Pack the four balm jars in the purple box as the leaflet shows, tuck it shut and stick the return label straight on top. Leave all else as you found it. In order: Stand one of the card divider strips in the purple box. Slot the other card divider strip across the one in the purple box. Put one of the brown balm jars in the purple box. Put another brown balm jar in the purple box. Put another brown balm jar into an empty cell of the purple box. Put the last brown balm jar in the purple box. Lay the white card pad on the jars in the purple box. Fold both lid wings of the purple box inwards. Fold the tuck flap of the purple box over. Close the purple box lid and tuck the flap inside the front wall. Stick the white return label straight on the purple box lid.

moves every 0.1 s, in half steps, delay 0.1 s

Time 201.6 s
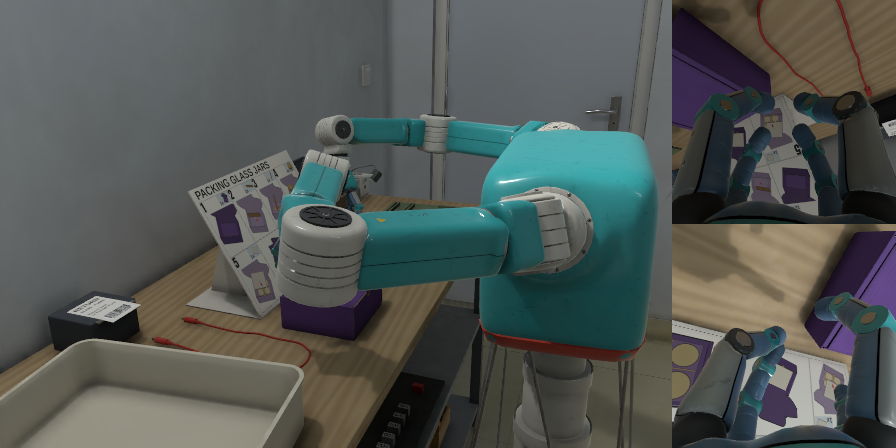C519 R500616573505597476432486428073t500493623i539500623m500579619r491500624e561572618 L474609489468590530458515411031t500520623i519500622m500476623r480500623e491565402

L465506504475544539500t500501500m500502500
L463508505475544539500
L460510502474542540500
L458512503472540541500
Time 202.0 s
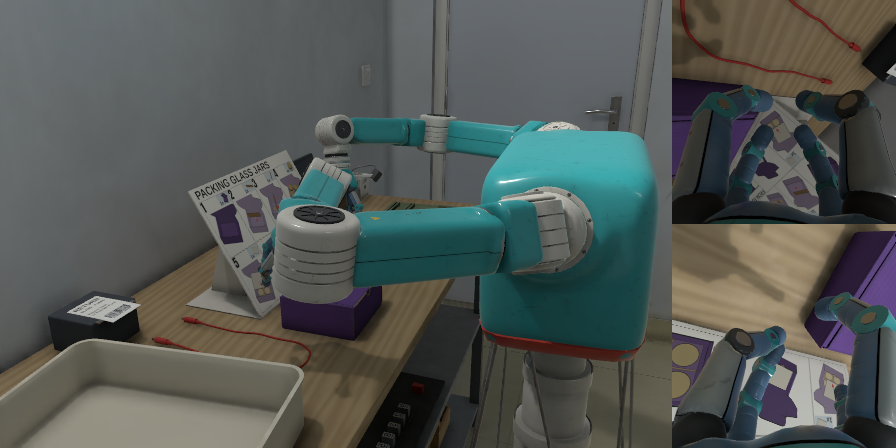C519 R500616573505597476432486428073t500493623i539500623m500579619r491500624e561572618 L465611490452583527431483430030t500522623i521500623m500478623r479500623e490566404

L459512505471540539500
L456514504471540539500
L453514503469540539500
L453516503467538540500
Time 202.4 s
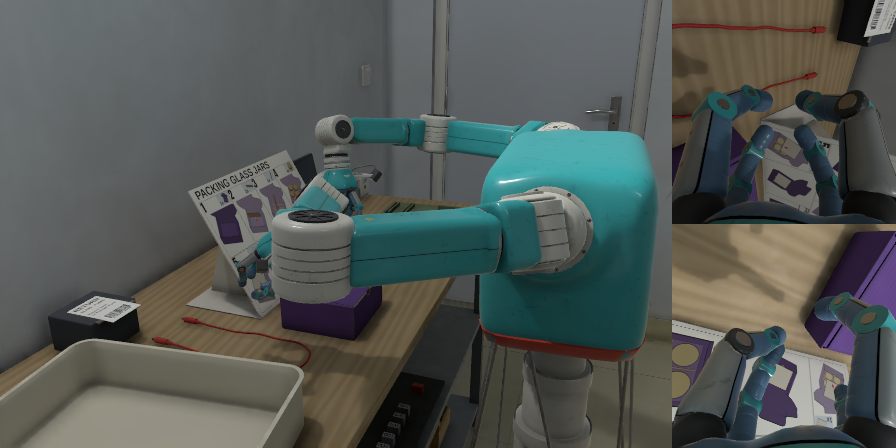C519 R500616573505597476432486428073t500493623i539500623m500579619r491500624e561572618 L455614491437573526424448461030t500522623i521500623m500478623r479500623e489567406

L451520504467536540500
L449522503467536538500
L446522502465534539500
L442522503464534542500
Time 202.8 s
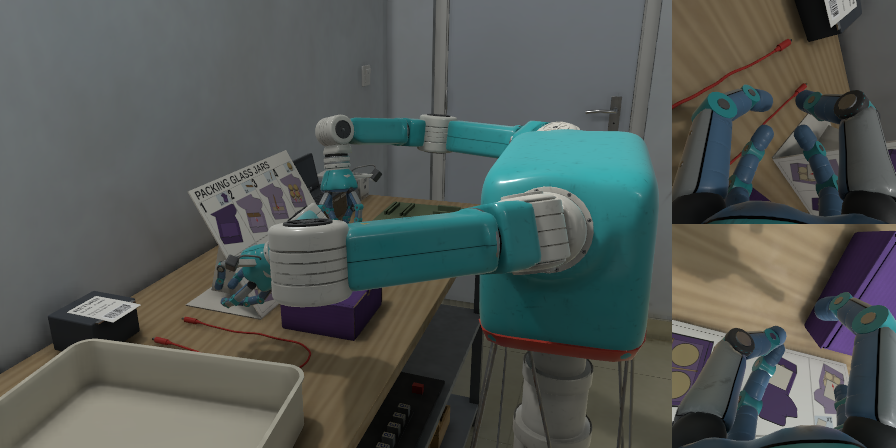C519 R500616573505597476432486428073t500493623i539500623m500579619r491500624e561572618 L443619492425559528438422499030t500522623i521500623m500478623r479500623e488570408

L441522506463532540500
L441522506463530540500
L439524505461530541500
L439524505459530542500
